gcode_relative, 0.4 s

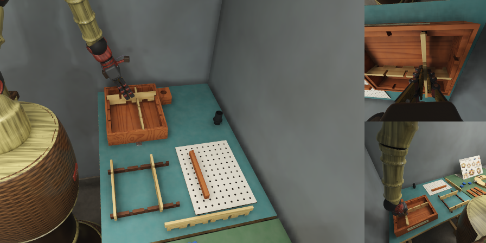R 375 467 944, 42 -5 -91, -11 99 -11, 8. Base. Camera 432 -581 1743, 15 72 -68, 99 -14 8

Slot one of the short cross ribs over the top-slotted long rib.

G91 G1 X0.4 Y3.3 Z-1.9 A4.4 B0.4 C-0.1 S0.0
